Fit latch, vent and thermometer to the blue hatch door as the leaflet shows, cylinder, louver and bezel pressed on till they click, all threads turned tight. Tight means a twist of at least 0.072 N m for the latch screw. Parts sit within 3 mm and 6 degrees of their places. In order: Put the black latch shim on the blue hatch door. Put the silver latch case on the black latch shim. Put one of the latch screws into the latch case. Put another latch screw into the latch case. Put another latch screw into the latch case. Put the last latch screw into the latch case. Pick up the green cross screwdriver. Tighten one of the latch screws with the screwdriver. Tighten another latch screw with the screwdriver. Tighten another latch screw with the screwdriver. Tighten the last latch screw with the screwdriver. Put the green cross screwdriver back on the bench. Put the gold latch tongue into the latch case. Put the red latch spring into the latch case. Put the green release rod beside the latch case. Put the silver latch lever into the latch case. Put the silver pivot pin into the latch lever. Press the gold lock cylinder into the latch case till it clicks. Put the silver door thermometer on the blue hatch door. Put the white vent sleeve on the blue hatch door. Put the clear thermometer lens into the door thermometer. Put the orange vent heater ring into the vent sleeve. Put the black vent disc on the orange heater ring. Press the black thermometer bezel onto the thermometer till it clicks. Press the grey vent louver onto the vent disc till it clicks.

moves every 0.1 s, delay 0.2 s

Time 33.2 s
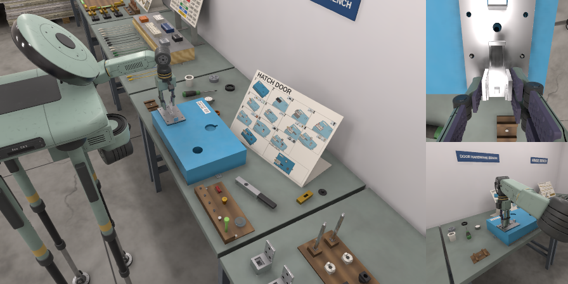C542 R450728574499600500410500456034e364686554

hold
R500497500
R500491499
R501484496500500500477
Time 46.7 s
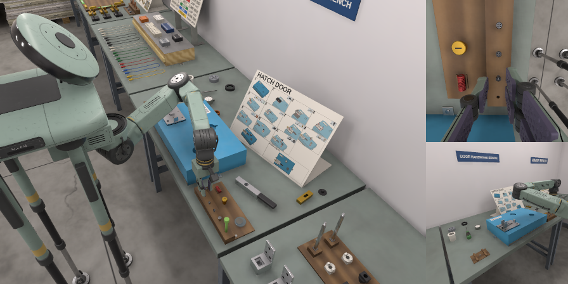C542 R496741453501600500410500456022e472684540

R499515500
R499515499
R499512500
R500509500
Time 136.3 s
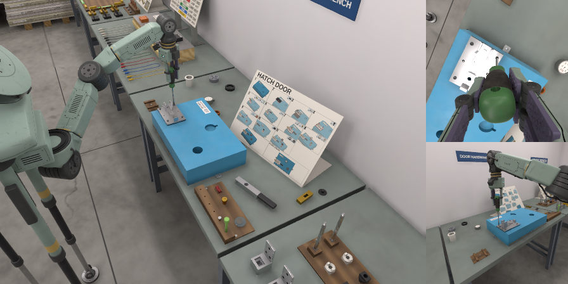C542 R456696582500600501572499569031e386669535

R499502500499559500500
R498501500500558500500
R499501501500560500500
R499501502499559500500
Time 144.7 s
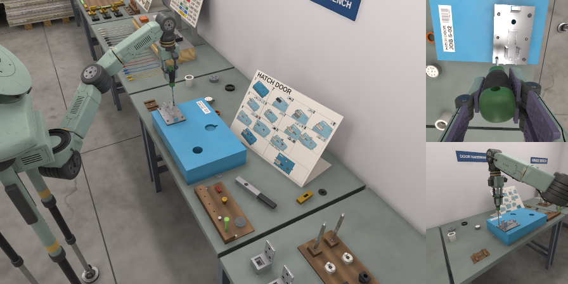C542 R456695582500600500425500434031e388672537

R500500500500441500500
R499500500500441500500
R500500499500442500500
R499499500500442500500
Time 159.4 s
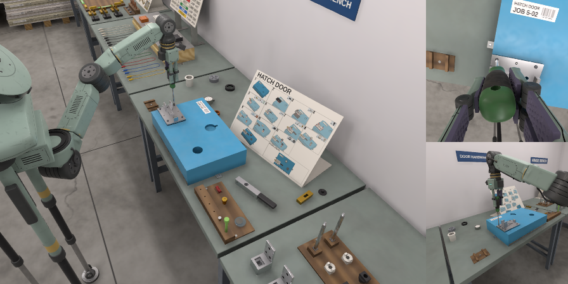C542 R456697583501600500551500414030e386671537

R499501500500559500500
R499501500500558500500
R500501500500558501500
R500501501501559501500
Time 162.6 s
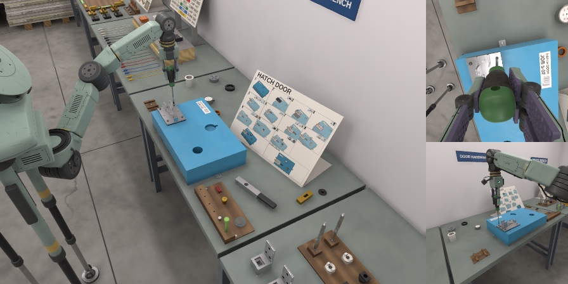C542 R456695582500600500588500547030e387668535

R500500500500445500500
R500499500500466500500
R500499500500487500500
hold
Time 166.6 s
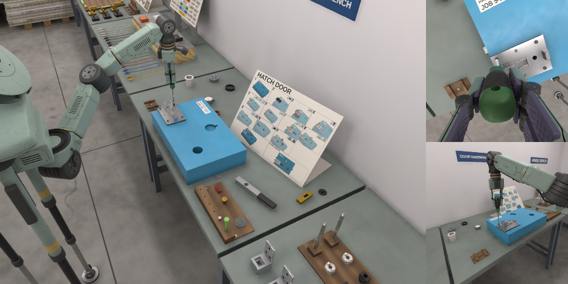C542 R456697582500600500496500400030e387672537

R500500500500494500500
hold
hold
hold
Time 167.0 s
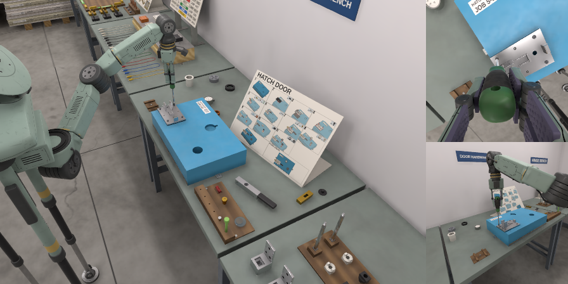C542 R456697582500600500494500400030e387672537

hold
R500501501500504500500
R500502502500508500500
R500502501500510500500
R500502501500510500500
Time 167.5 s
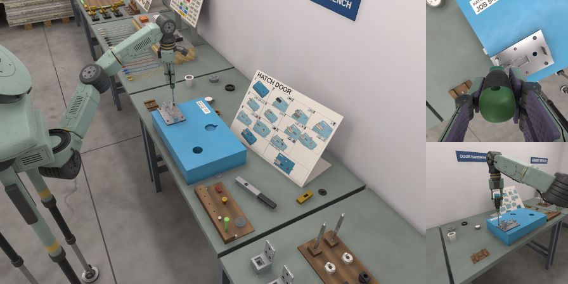C542 R456697583500600500490500401030e387673537

hold
hold
hold
R500493500
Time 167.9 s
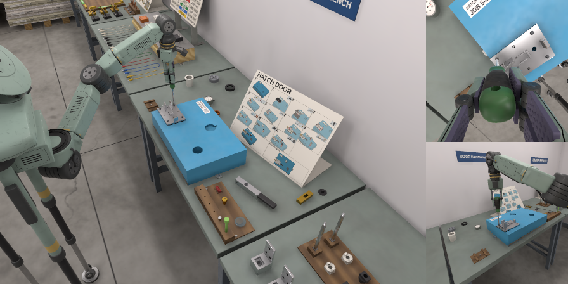C542 R456697583500600499480499402030e387673537

R497486500
R481484495501499500500
R468491491501494500500
R474499494500476500500
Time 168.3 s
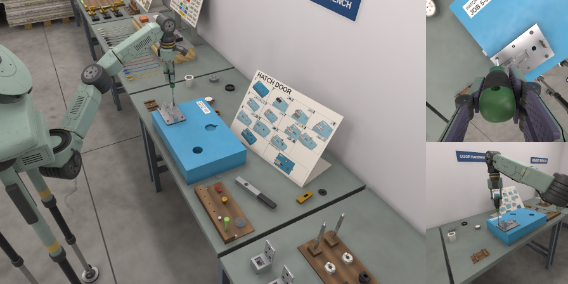C542 R455694583500600499480499402030e384671537

R487501496499458500500
R495500496499449500500
R496500496499447500500
R495500497500445500500
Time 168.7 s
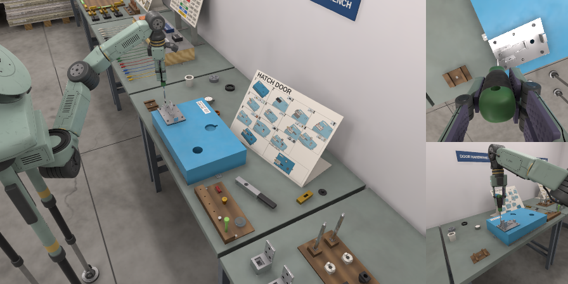C542 R446693580500600500523500403030e374669538

R495500497500445500500
R495500496500445500500
R496500496499445500500
R496500496499445500500
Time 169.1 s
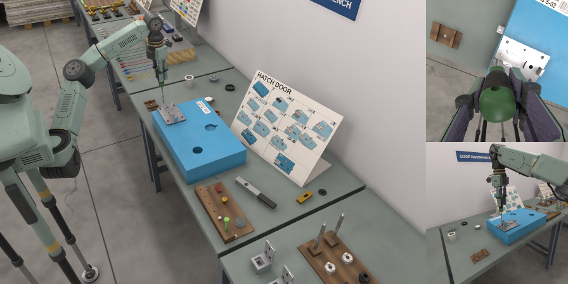C542 R444693579500600500582500442030e372667537

R496499495500447500500
R496499495500446500500e493498499
R496499496500446500500e495505503
R496501497499452500500e496505503
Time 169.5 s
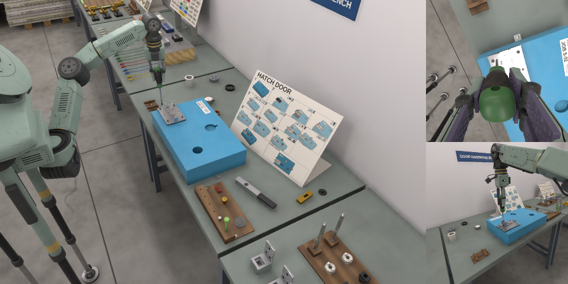C542 R442693577500600500595500532030e367663535

R496500497499458500500e496501501
R497500497500467500500e497504503
R499500498500477500500
R500503499499485500500
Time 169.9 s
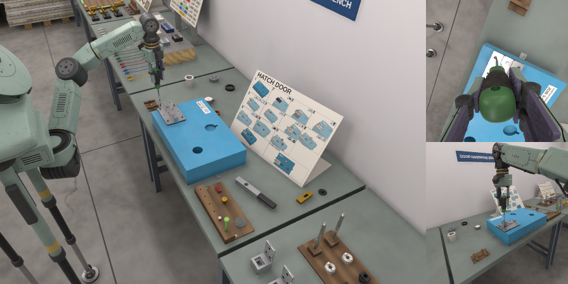C542 R440693575500600500552500585030e365665536

R499503500500492500500
R499502500
hold
hold
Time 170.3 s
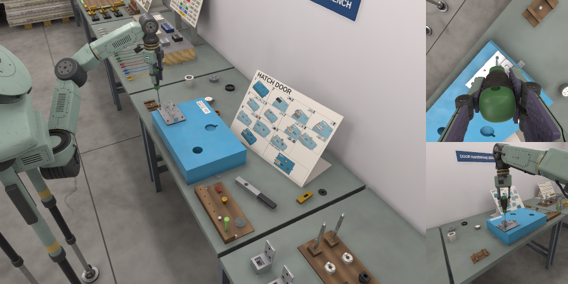C542 R440694575500600500535500594030e365665536

R501502499500500501500
R501504499
R501506499
R500506500500504500500
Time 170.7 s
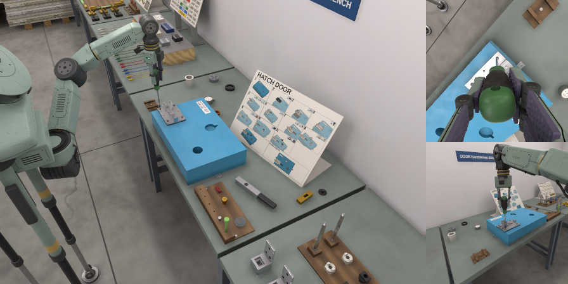C542 R440695574500600500535500594030e365665536

R499504500500525500500
R499503500499547500500
R499503500499557500500e501515508
R500503500499559500500
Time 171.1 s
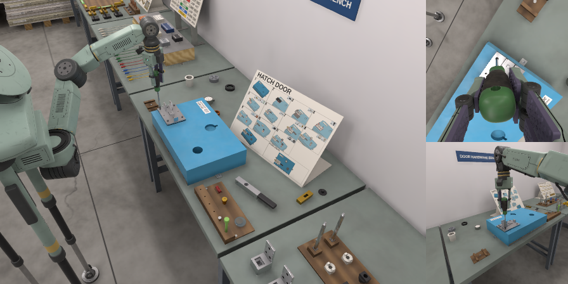C542 R440696574500600501566500575030e364667537

R500503500499559500500
R500502500499560500500
R499502500499560500500
R500502500499558500500
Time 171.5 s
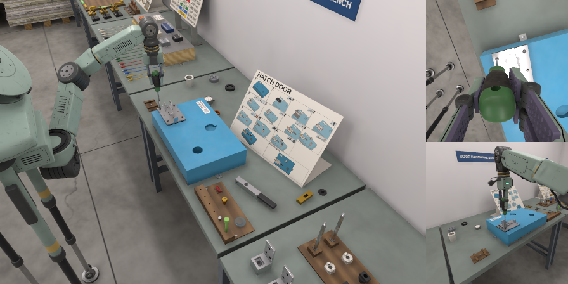C542 R440696574500600500600500495030e365673540

R500502500500559501500e500501501
R500502500500560501500
R500502501499559500500
R500502501499559501500e501500499
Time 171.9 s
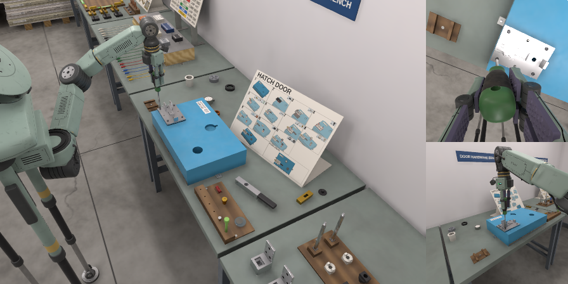C542 R440696574500600501558500419030e365674541

R500502501499559501500e499496497
R500502500500559500500
R500502500500559500500e500502501
R501502500500559501500e500498499
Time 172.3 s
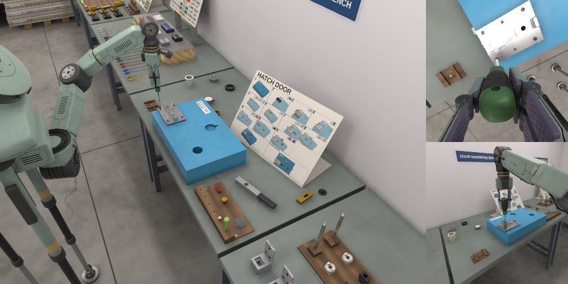C542 R440696575500600500474500404030e365674541

R501502500500559501500
R500502500499558500500
R500502501499558500500e499499499
R500502500499559500500
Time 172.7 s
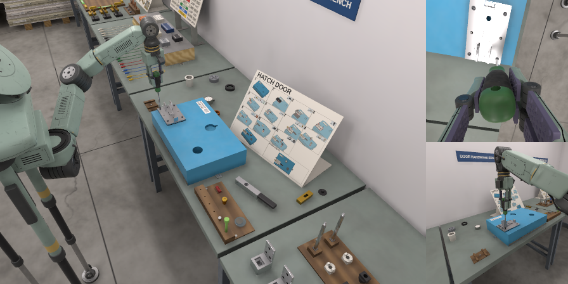C542 R440696574500600500408500461030e366675541

R500502500500559500500
R500501500500556500500
R500497500500534500500e502499500
R500493500500508500500
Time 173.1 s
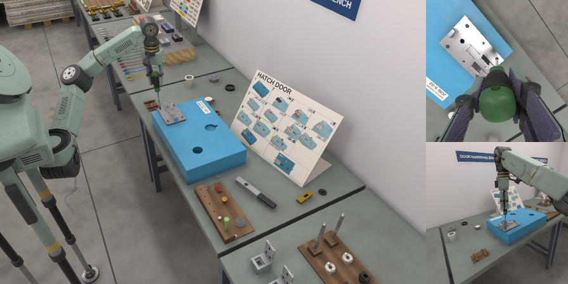C542 R440697575500600500411500545030e366676541

R500493500500476500500e501489495
R500497500500453500500
R500499500500443500500
R500499500500441500500
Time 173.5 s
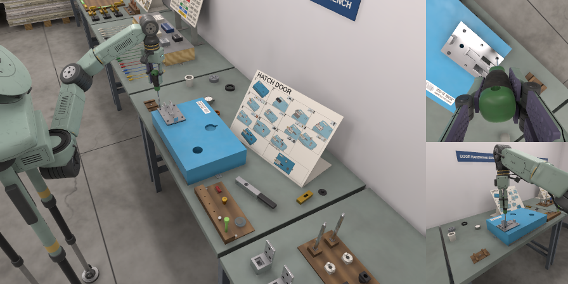C542 R440695575500600500402500521030e366672540

R500499500500442500500
R500500500500441500500
R500500500500441500500e498494497
R499500501500442500500
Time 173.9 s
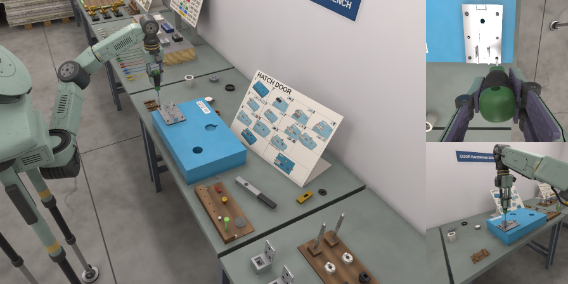C542 R440694575500600500416500445030e366669538

R500499500500442500500
R500499500501441500500
R500500500501441500500e499499499
R499500500500441500500
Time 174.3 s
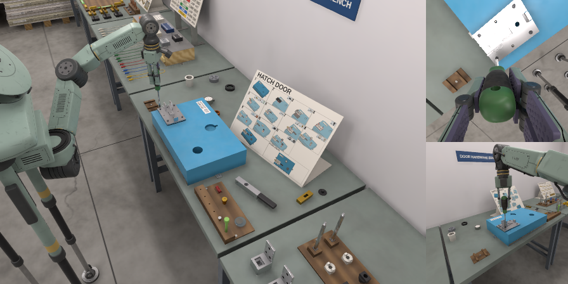C542 R440694575500600500502500400030e365665536

R500500500500441500500e500502501
R500499500500442500500
R500500500500442500500e500501501
R499499500500442500500e500503502
